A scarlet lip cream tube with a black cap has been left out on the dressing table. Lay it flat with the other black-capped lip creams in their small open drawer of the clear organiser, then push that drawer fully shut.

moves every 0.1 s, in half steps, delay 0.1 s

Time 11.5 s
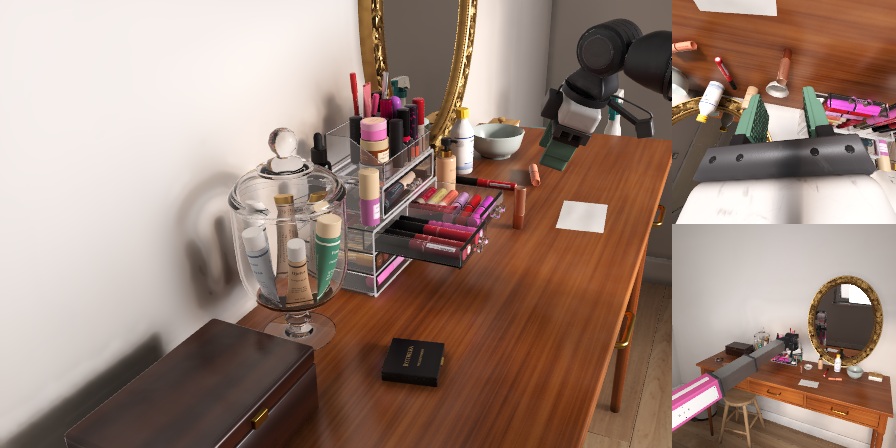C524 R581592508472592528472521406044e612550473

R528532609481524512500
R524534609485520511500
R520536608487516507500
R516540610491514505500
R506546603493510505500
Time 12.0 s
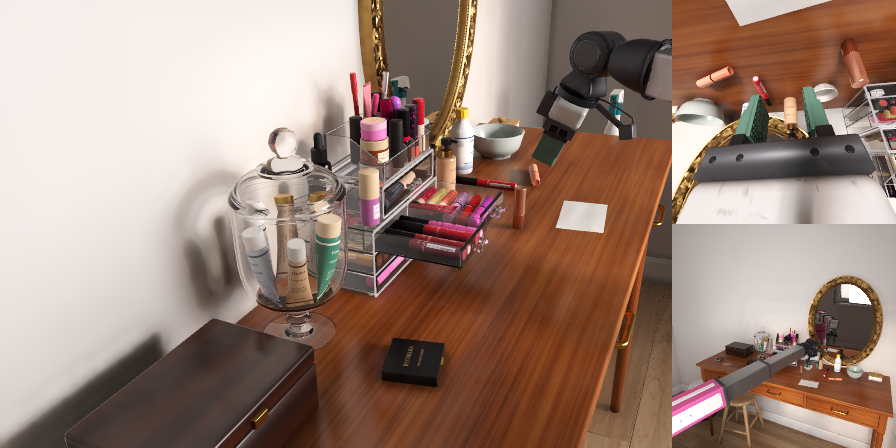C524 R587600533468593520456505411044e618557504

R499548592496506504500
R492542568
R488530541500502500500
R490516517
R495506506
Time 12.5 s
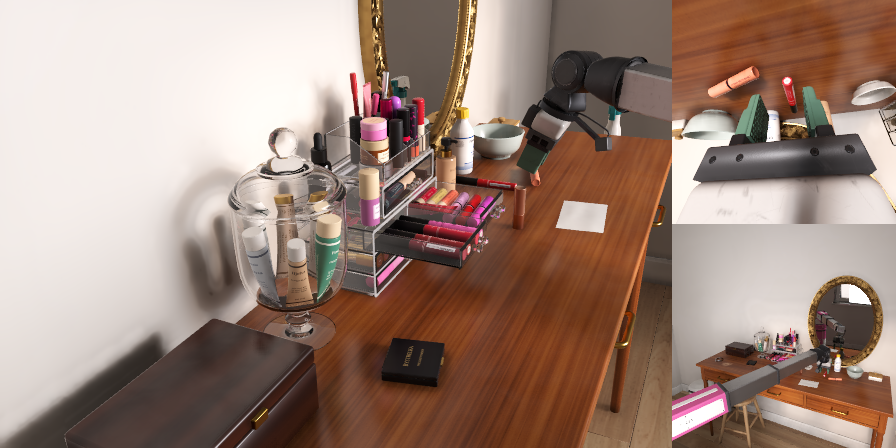C524 R586612554467593519451500413044e617567524

hold
R500498500
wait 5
R502496500
hold
hold
R500498502500500500489
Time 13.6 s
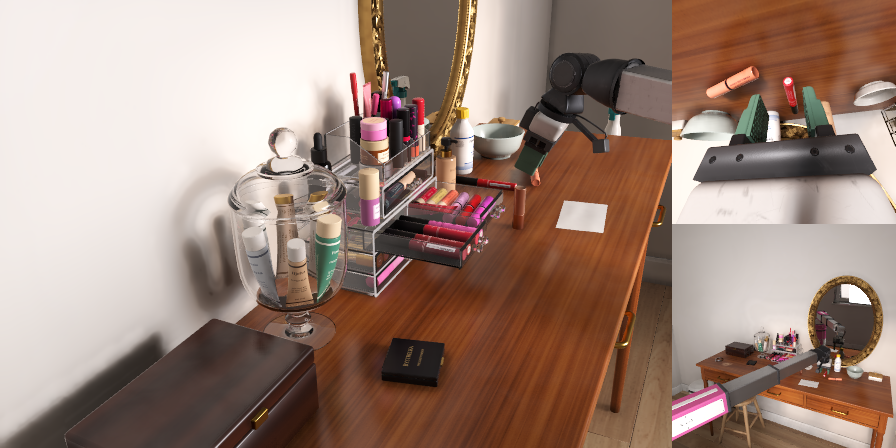C524 R586612554467593519451500413044e616568524

R491502505
R479506510
R464516517498498500500
R454524520
R456530520
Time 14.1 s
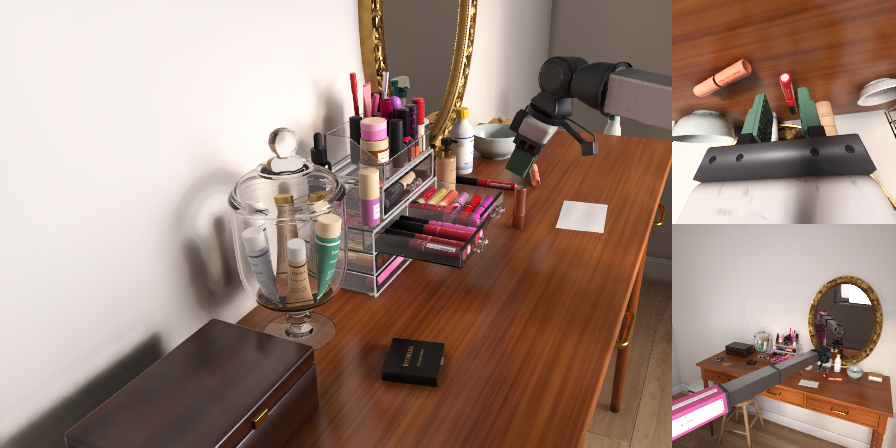C524 R580615556467593518451500413033e612570526

R466532515500498502500
R481528510
R489522505
R496512502
hold
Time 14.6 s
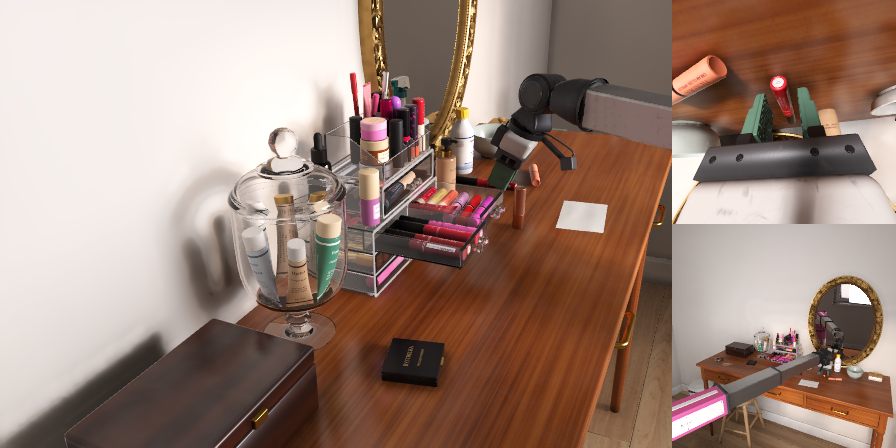C524 R574622559466593518452499412033e605577531

hold
hold
R502496500500500500478
hold
hold
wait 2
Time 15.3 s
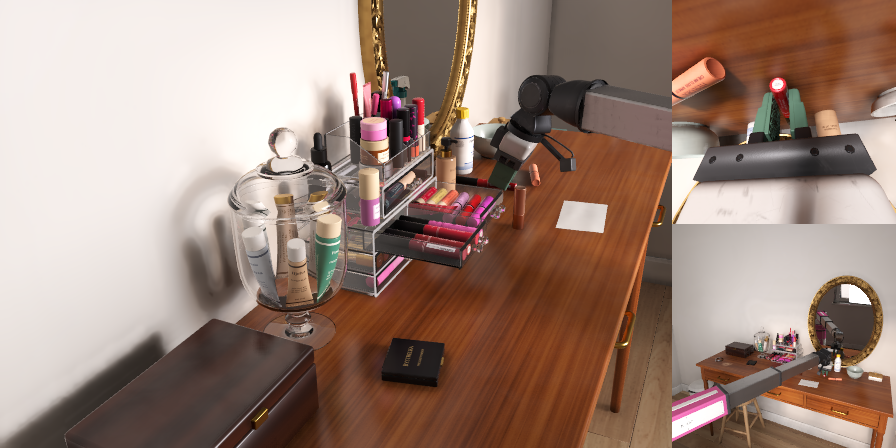C524 R574623559466593518452499412015e605577530

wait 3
R504486500
R506470497
R513444491
R517422486
R520404476500500498500
R519398466498500498500
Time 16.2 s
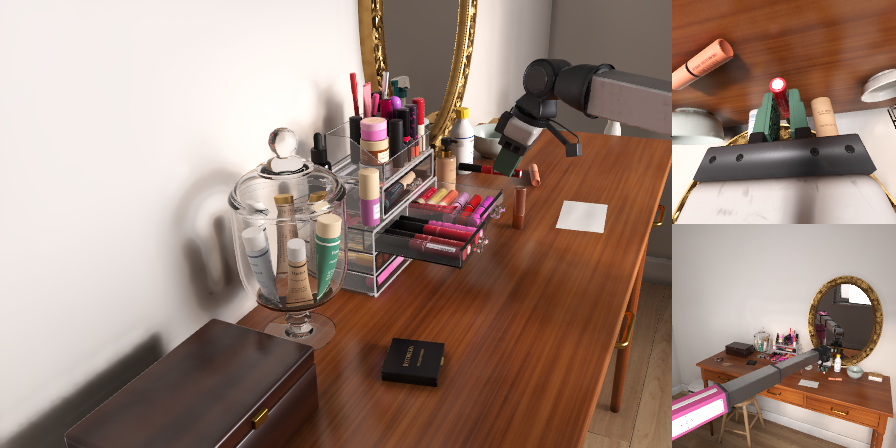C524 R576613557466593518452499412015e607569529

R517398453496500498500
R511404443494500495500
R505414428494500495500
R498424417494500495500
R493440407495500493500
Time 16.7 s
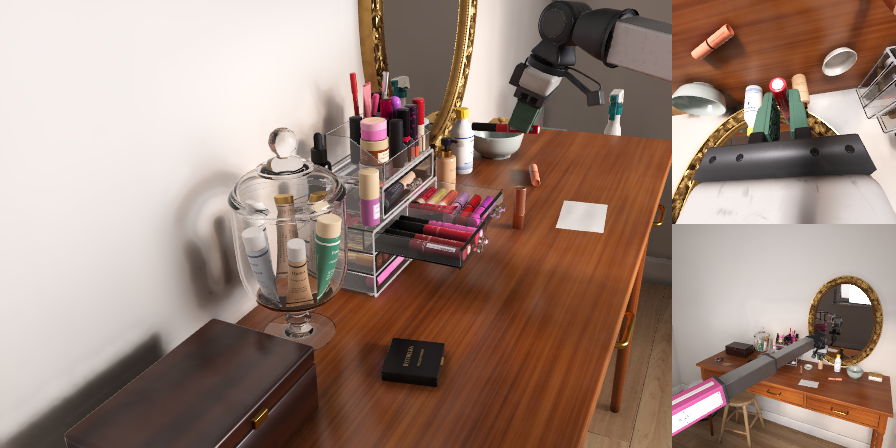C524 R579589544470594515452498412015e609546518

R485452400495500493500
R478464395497500494500
R476472395497500494500
R470480395495500493500
R468488394495502493500
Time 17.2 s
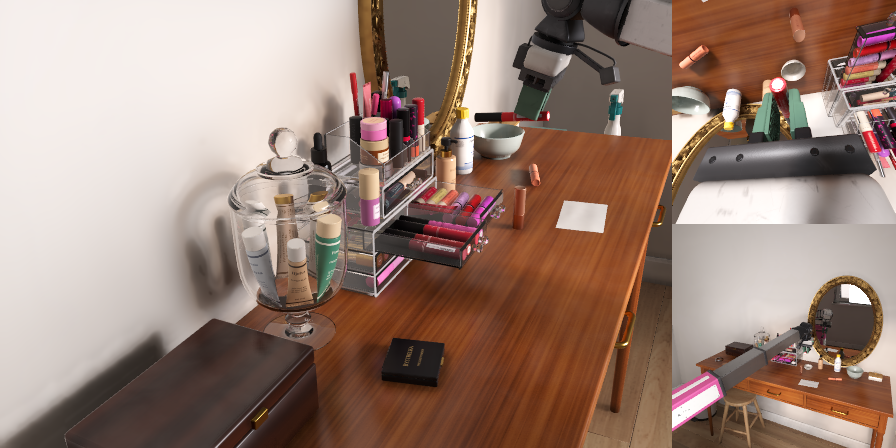C524 R575578521474596512452498412015e603535495

R466494396497502494500
R464498394497500494500
R462502396497500494500
R460504398497502494500
R457508399497502494500
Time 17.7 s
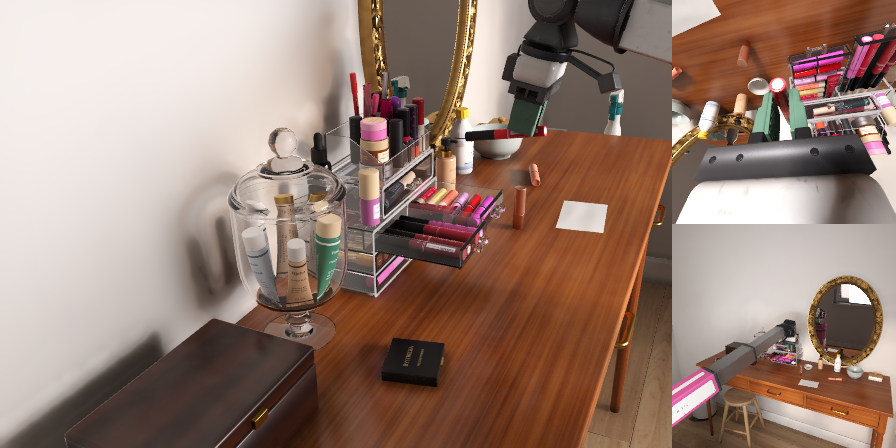C524 R565576492481598509451498413015e593534471

R455510399499502494500
R453514401499502494500
R453516405498502496500
R452520415
R455522427
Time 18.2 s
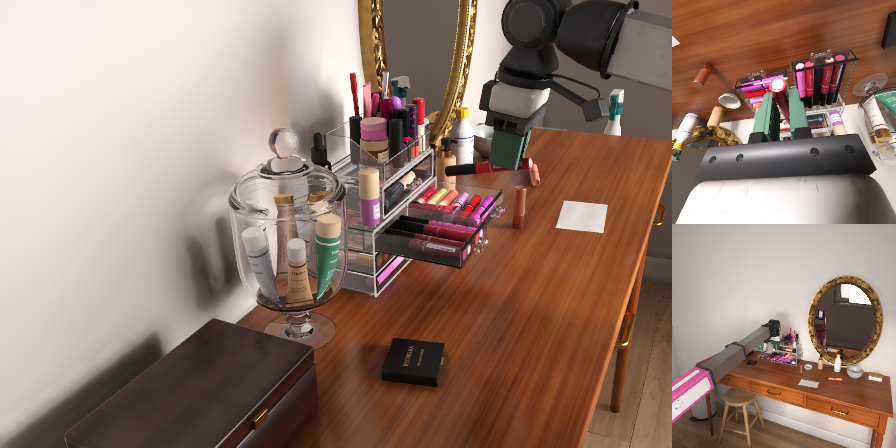C524 R554580468487599508449500414015e579536448

R464518454500500500500
R478514478
R488506495498500500500
hold
hold
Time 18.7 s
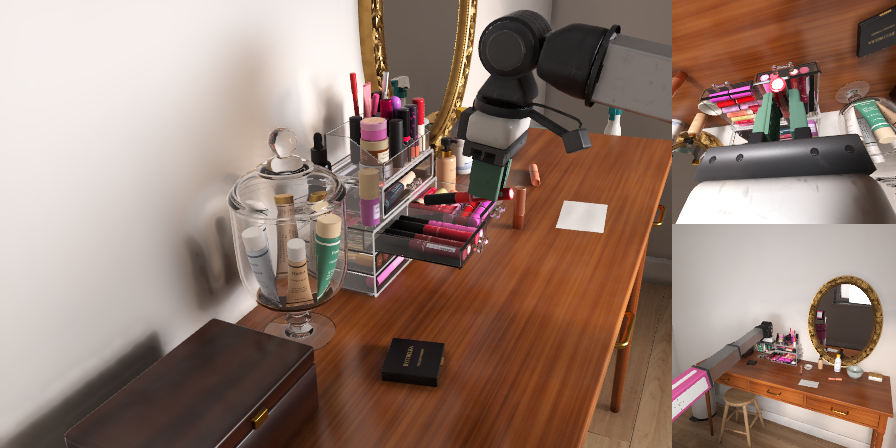C524 R544585455487599508449500414015e572541439

R502498500
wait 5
R502496502
hold
hold
hold
R498502504
R491510507
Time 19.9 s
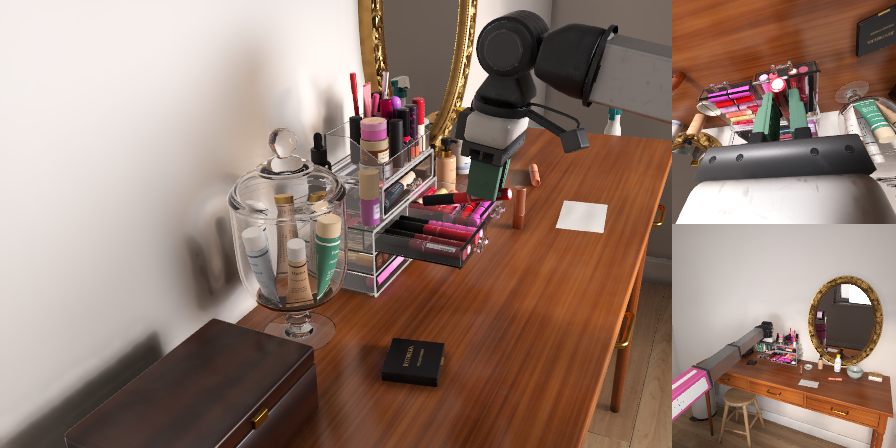C524 R544585455488599507449500414015e571541439

R483522514
R474532520
R470538521502498500500
R470536521
R472526519
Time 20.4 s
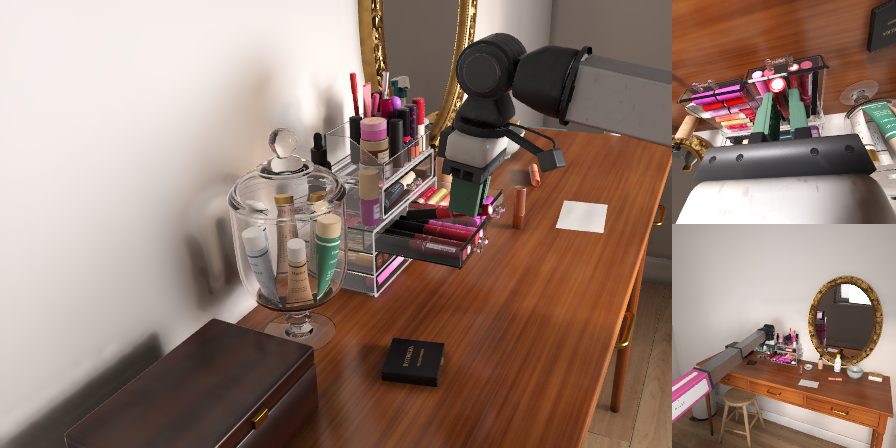C524 R538593459488599508449500414015e566547442

R476518518500500502500
R483512512501500506500
R489512509505500509500
R496512504507500511500
R500512502507500513500
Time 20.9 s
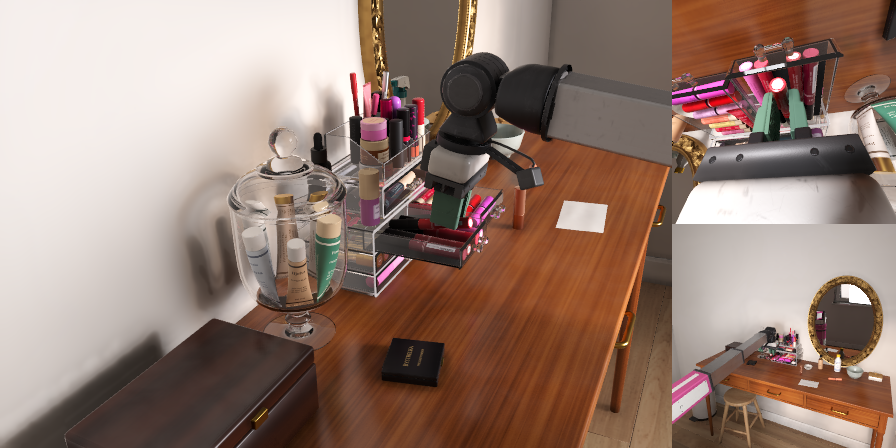C524 R533598462484598510449500414015e562552445

R502510500505500511500
R502506500505500509500
hold
hold
hold
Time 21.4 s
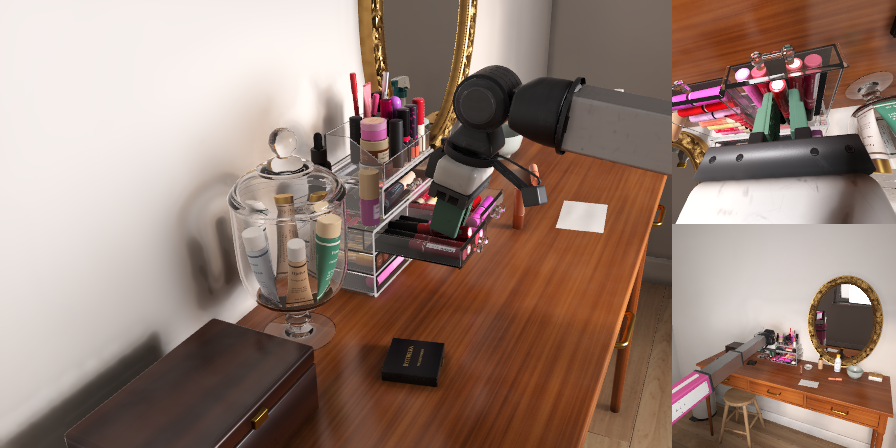C524 R533600462477596514449500414015e566556443

R502498502500500500513
hold
hold
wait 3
R504486498
R509474495
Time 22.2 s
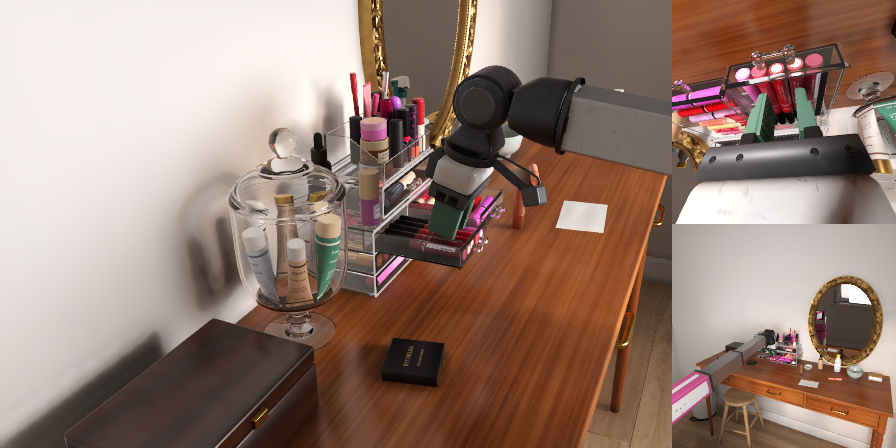C524 R533600462477596514449501414028e566556443

R523462486502500504500
R540458478503500506500
R560470466505498511500
R570492459507498515500
R570512457508498517500
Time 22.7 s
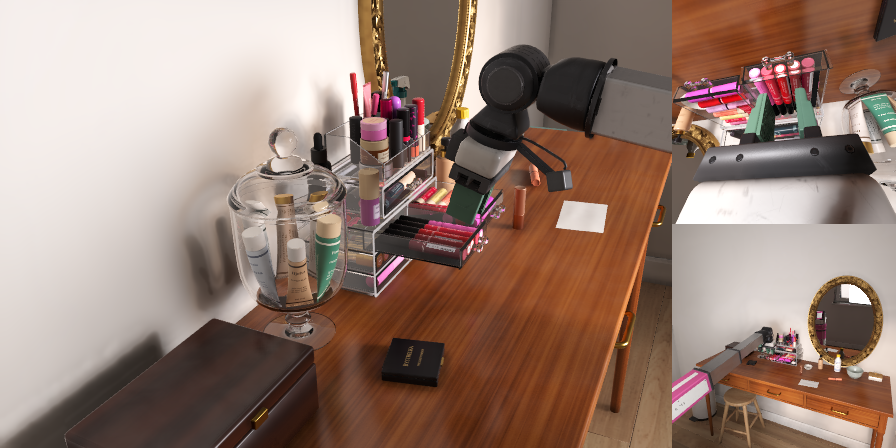C524 R540593458473595516450500414028e575550437

R562526464510500519500
R536540477510500517500
R515550491509500515500
R500544502505500511500
R498532504503500506500
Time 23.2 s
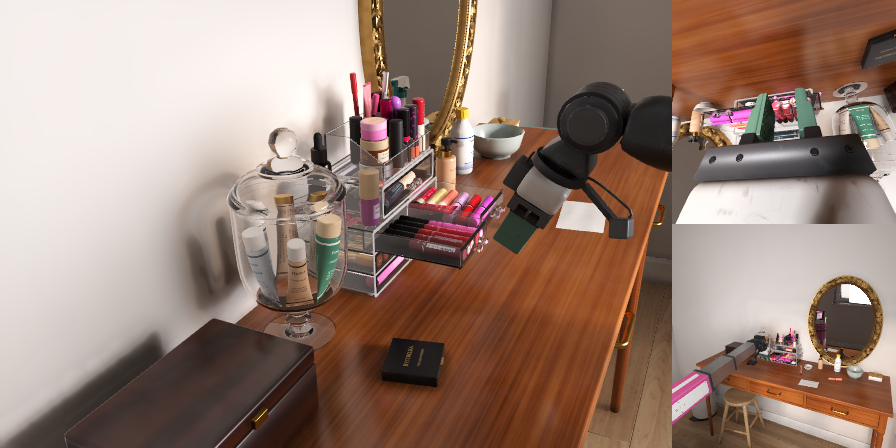C524 R552601450459588524450500413028e593560426

hold
R502502502
hold
R502498500
hold
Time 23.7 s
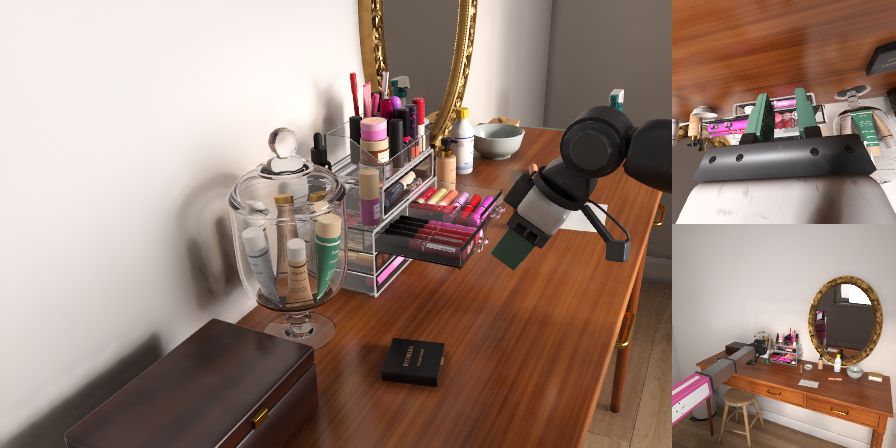C524 R552606450457587525450500413028e594565425

hold
R493496505500500500486
R487496509
R479498512
R474498516
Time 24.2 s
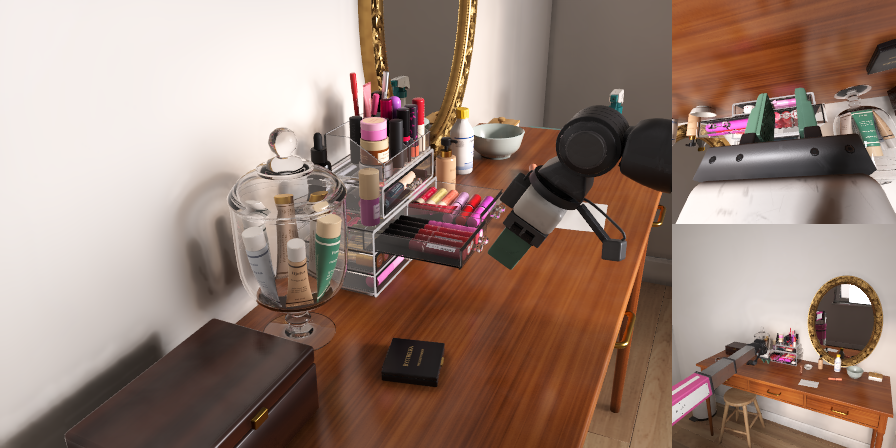C524 R550606451457587525450500413021e593565426

R464498523
R453496528
R445496533
R440496534
R440498536
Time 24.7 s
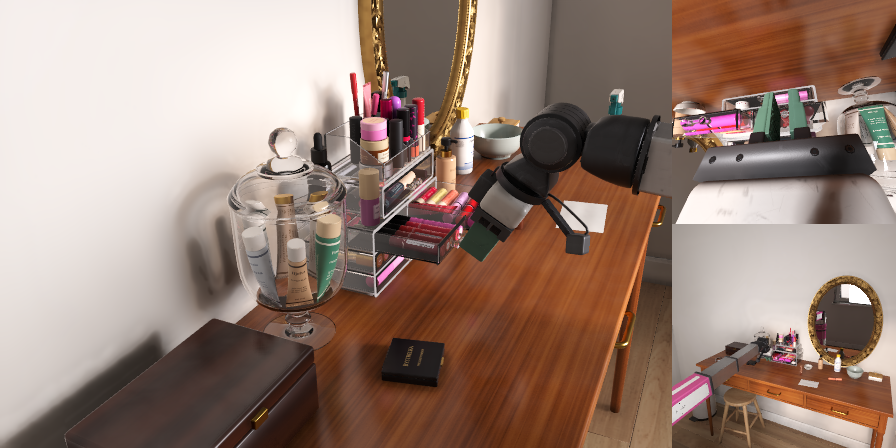C524 R540606457457587525450500413014e583565432

R440498534
R447498533
R451496529
R464496523
R476498516
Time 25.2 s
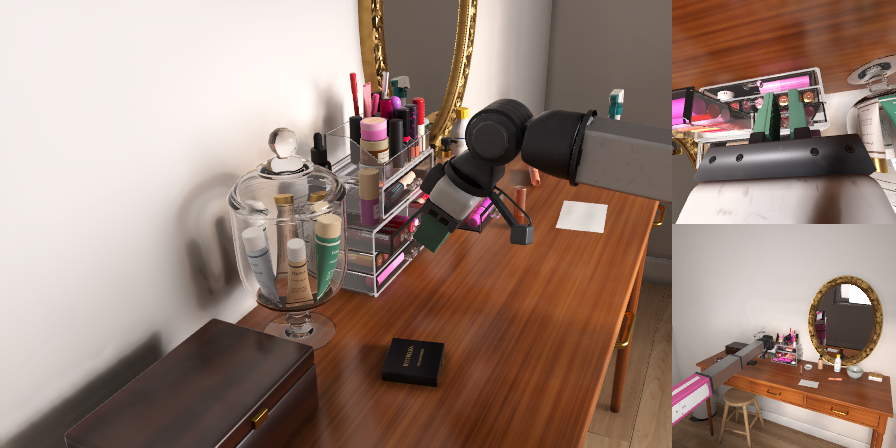C524 R525606465457587525450500413014e568565440

R487498511
R489498507
R489496507
R491496505
R493496505
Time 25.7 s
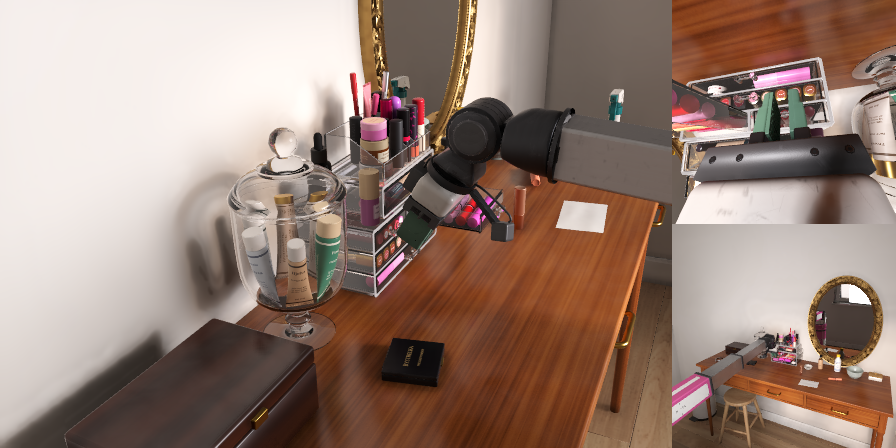C524 R521606467457587525450500413014e564565443

hold
hold
R498498504
hold
hold
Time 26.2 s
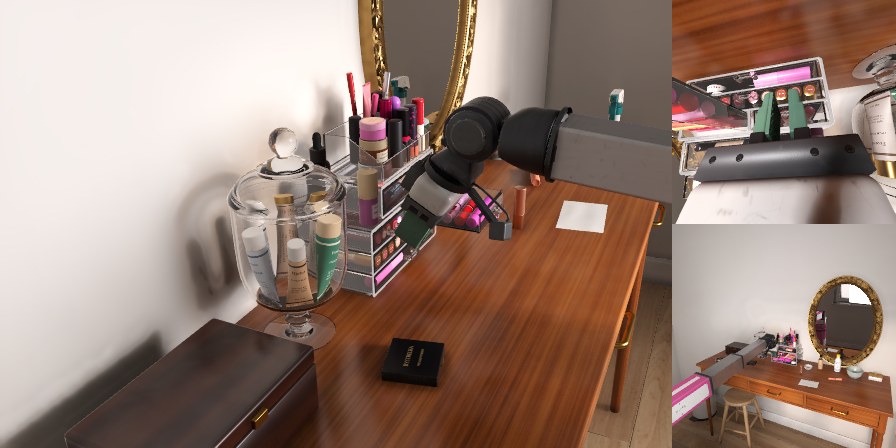C524 R521606468457587525451500413014e563565443

R506494499500500502540
R519492492500500502540
R540482480498500500540
R557472469498500496540
R566456466497500494518
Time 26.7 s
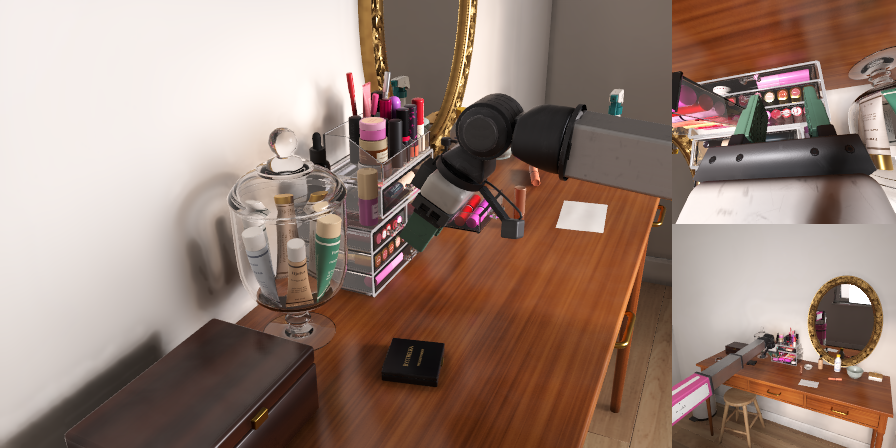C524 R525603465457587524451500413054e567563441

R564444466495500489500
R557436471493500487500
R547438474491500487500
R534450483493500489500
R521468488
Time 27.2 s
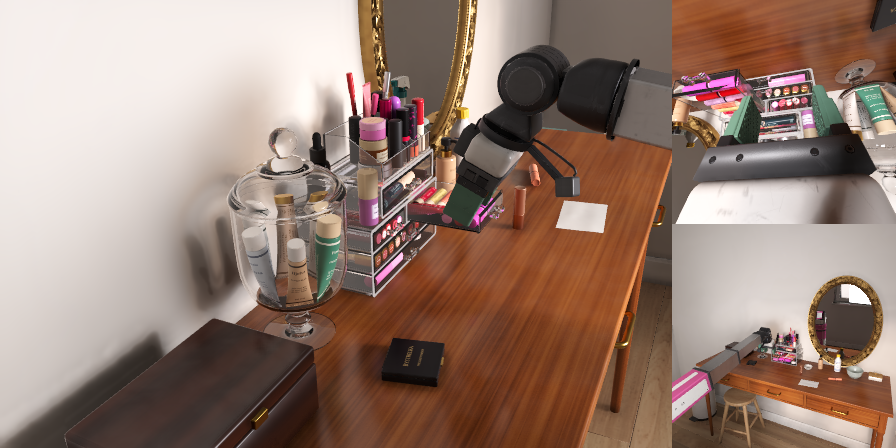C524 R539591458464591520451500413064e577550435

R511484495498500496500
hold
R502498502
hold
hold
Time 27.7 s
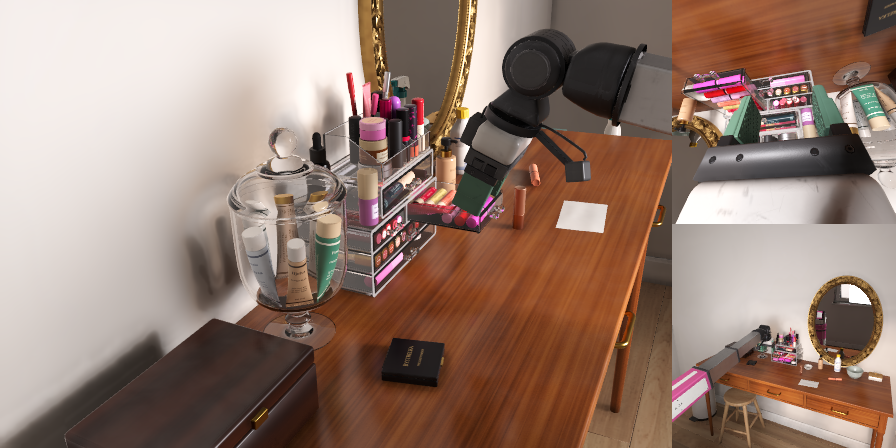C524 R541587456468593518451500413064e578545434

hold
hold
hold
hold
hold
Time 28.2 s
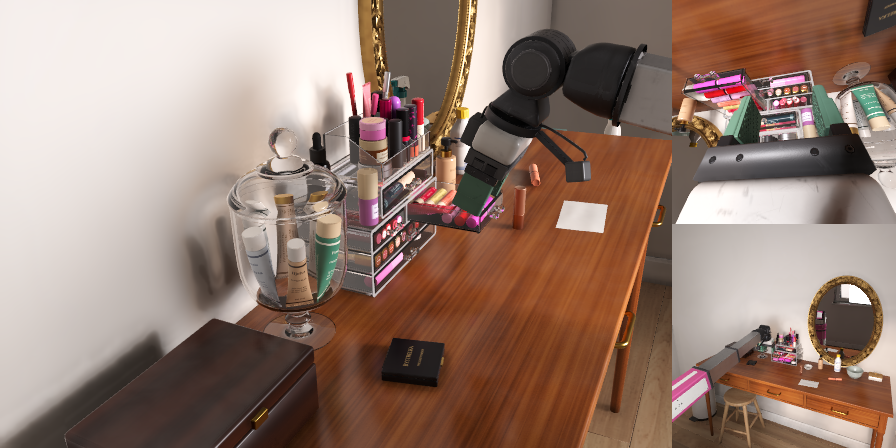C524 R541587456468593518451500413064e578546434

hold
hold
hold
hold
hold
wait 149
done
